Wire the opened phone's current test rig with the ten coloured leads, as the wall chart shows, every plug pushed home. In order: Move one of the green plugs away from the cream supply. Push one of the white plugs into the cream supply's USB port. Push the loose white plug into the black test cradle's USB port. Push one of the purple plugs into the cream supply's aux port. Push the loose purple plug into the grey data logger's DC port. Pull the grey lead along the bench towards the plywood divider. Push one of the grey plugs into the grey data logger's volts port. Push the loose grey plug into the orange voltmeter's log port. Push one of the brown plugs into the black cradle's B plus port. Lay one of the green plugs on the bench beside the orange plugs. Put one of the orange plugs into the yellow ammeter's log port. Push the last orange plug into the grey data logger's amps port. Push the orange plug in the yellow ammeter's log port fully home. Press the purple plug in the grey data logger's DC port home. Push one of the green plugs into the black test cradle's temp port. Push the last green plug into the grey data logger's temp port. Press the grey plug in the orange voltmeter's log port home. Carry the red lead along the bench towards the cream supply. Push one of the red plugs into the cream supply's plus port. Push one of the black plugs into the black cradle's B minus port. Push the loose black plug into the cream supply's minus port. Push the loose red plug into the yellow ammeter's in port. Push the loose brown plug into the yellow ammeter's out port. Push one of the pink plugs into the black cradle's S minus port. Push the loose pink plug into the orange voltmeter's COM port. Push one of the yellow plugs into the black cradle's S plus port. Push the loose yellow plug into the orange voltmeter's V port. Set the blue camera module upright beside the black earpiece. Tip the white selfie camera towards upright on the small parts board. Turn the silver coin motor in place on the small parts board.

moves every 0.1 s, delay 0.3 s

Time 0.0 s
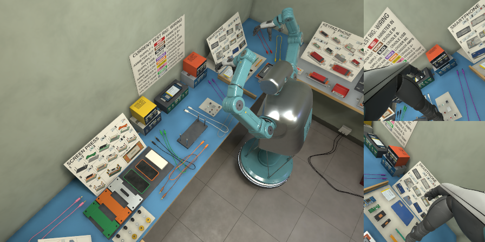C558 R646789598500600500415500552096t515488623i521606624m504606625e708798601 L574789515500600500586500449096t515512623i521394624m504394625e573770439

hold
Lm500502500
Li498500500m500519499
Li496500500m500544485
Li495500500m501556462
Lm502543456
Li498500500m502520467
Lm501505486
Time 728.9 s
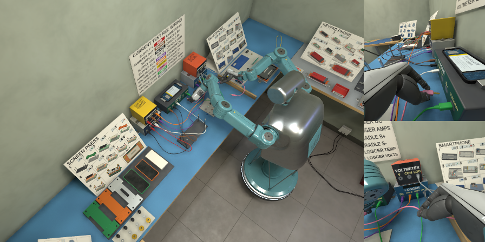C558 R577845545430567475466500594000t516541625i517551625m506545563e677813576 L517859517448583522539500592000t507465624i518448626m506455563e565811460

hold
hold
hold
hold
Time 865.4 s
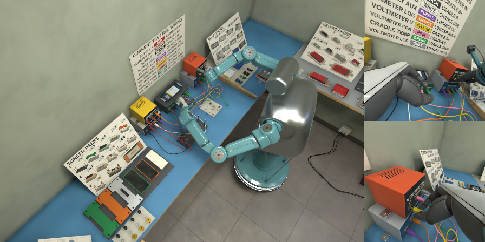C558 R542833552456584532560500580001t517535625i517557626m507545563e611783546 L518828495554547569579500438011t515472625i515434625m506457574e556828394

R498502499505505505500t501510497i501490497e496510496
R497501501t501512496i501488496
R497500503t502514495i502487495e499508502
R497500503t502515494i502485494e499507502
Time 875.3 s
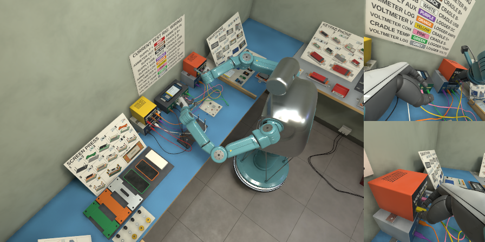C558 R538833554454579540565500576000t512540623i516559626m507545562e607793544 L518827495554547569579500438011t515472625i515434625m506457574e556828394

R503500499t499499500i500502500
R505495497t499500500i500503500e502491501
R509487493499499499500t499499500i499503500e503482501
R514480485498496497500t501492500i499506500m500499504e509472503
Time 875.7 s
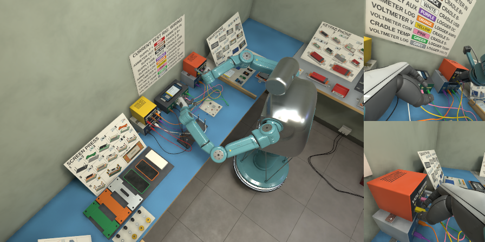C558 R539834554453579540565500576001t512536624i516560626m507545562e608791545 L517828495554547569579500438011t515472625i515434625m506457574e556828394

R518479478496492494500t503491500i500503500e510468502
R517483476495489492500t503493500m499499508e512467501
R514489476495486491500t502498500m499500505e510471497
R511495477495485491500t501500500e510475497
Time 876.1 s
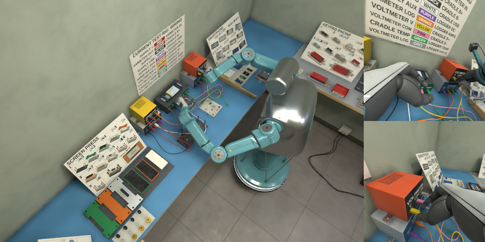C558 R543828549454581536561500579007t512533624i515565626m507544564e611781546 L518827495554547569579500438011t515472625i515434625m506457574e556828394

R509499478496485491500m500500502
R507504480498484491500m500500502
R504507481499483492500m500500502
R504507481499483493500m500500502
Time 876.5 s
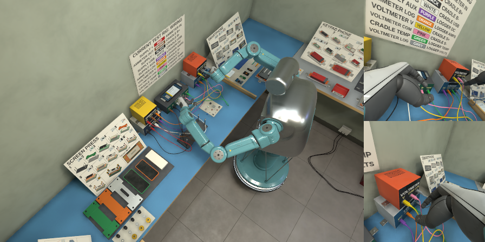C558 R549824538458588522544499590011t515528624i516566626m506544570e615771545 L518827495554547569579500438011t515472625i515434625m506457574e556828394

R504507482499484493500m500500502
R503508482499484493500m500500502
R502509482499483492500
R503508481499483492500m500500501
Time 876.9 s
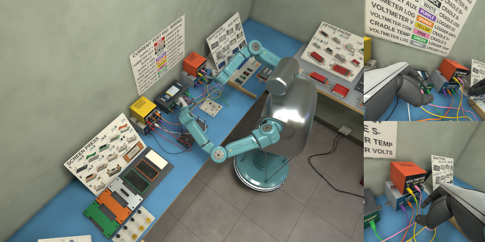C558 R551827530465593511521496598011t515528624i516566626m506544572e616770546 L518828495554547569579500438011t515472625i515434625m506457574e556828394

R503508481499483493500
R502509481499484493500
R502510482500484493500
R501512481501484492500
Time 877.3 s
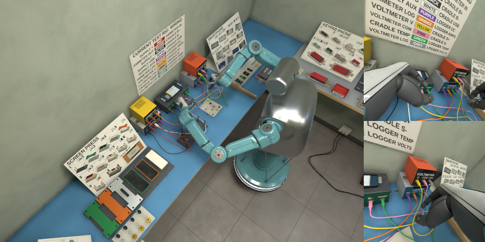C558 R553831520475597502493496600011t515528624i516565626m506543574e615771546 L518827495554547569579500438011t515472625i515434625m506457574e556828394

R500513480502483492500e493510494
R498515479502484492500e492517495
R498516480502484492500e489522494
R497518479504484492500e489523491
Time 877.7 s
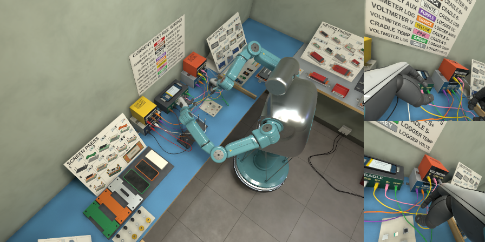C558 R554835513485599499472497596011t515528624i516565626m506543574e613773544 L518827495554547569579500438011t515472625i515434625m506457574e556828394

R496519479505485492500e489523487
R495521479505485492500e489527486
R494521479505485492500e490529485
R495521479506485492500e491531482
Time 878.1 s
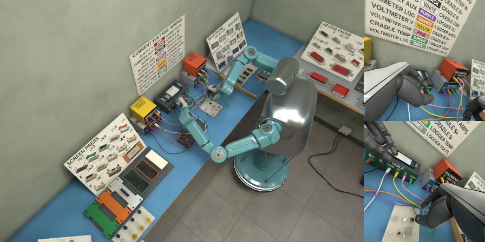C558 R553844504499600502448497585011t515528624i516565626m506543574e608783539 L518828495554547569579500438011t515472625i515434625m506457574e556828394

R495521479506485492500e492531481
R496519482505487494500e495525484
R496515485503490495500e497516485
R498508491502495497500
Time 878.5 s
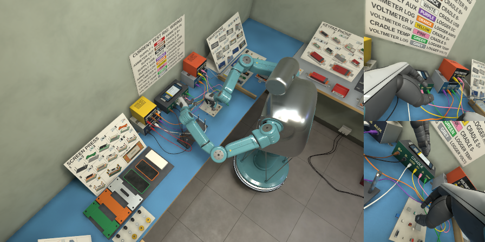C558 R551851496509599510432498574011t515528624i516565626m506543574e604795532 L518827495554547569579500438011t515472625i515434625m506457574e556828394

hold
hold
hold
hold
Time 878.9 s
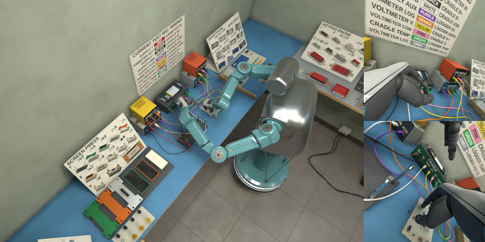C558 R550856491514598516424500565011t515528624i516565626m506543574e603800527 L518827495554547569579500438011t515472625i515434625m506457574e556828394

R500500501
R500500502 B500501500
R500500503 B499503500
R500500504 B498504500
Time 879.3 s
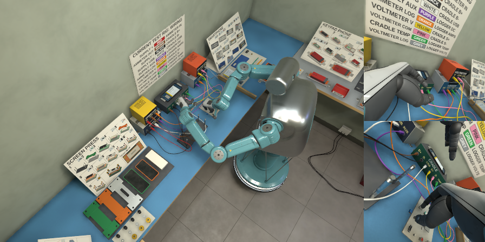C558 R550857491514598516424500565011t515528624i516565626m506543574e603800528 L518828495554547569579500438011t515472625i515434625m506457574e556828394

R501500505 B498504501
R501500506 B498505501
R501500507 B498506501
R501500508 B498507500
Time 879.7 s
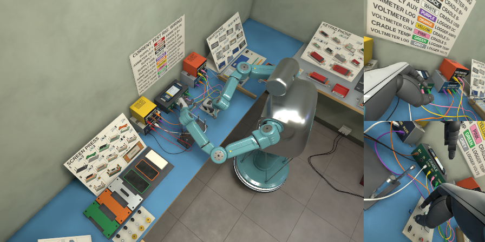C558 R550857491514598516424500565011t515528624i516565626m506543574e604799528 L517827493554547569579500438011t515472625i515434625m506457574e556828392

R501500510 B497507501
R501500511 B497508501
R501499511 B497509501
R501500511 B496510501
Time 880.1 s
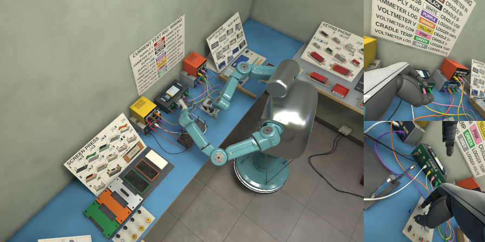C558 R550857491514598516424500565011t515528624i516565626m506543574e603799528 L517828490554547570579500438011t515472625i515434625m506457574e555828389

R502500513 B496511501
R502499514 B496512501
R501500514 B496512501
R502501515 B495513501
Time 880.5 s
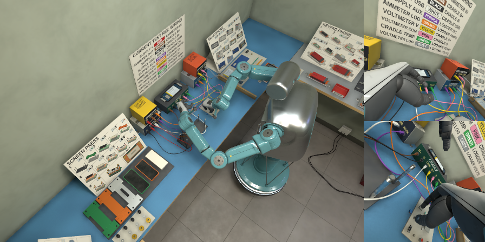C558 R550857491514598516424500565011t515528624i516565626m506543574e604799528 L516827485554547570579500439011t515472625i515434625m506457574e555828384

R503500516 B495513501
R502500516500501500500 B495514502
R501500517 B495514502
R502500518 B494515501
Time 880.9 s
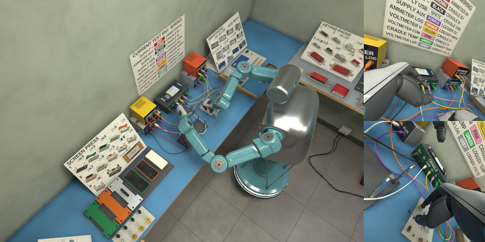C558 R550856491513598516423500564011t515528624i516565626m506543574e604798527 L516827478554547570579500439011t515472625i515434625m506457574e555828378

R503500518 B494515501
R503500518 B494515502
R502500519 B494516502
R502500519 B494516502
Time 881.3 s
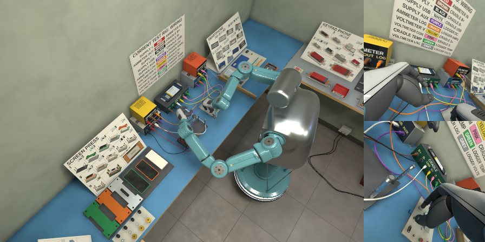C558 R550856491513598516424500565011t515528624i516565626m506543574e605797526 L515827471553547570579500439011t515472625i515434625m506457574e554828371

R502500519500501500500 B494516501
R502500519 B495516501
R503500519 B495516502
R502500519 B494516502
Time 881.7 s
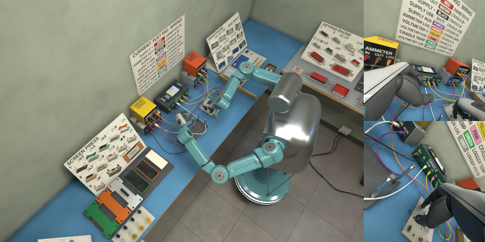C558 R550857491514598516424500565011t515528624i516565626m506543574e607797525 L514827463553547570580500440011t515472625i515434625m506457574e554828362

R502500519 B494516502
R503499519 B494516502
R502500519 B494516502
R502500519500501500500 B494515501
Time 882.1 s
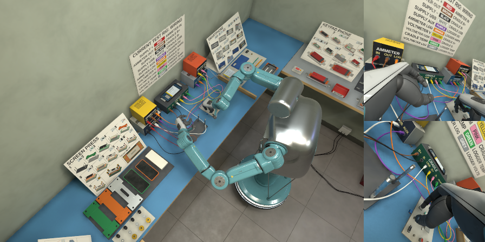C558 R550856491513598516424500564011t515528624i516565626m506543574e609796523 L513827453553547571580500440011t515472625i515434625m506457574e553828354

R503500518 B494515501
R503500518 B494515501
R502500517 B495515502
R502500517 B495514502
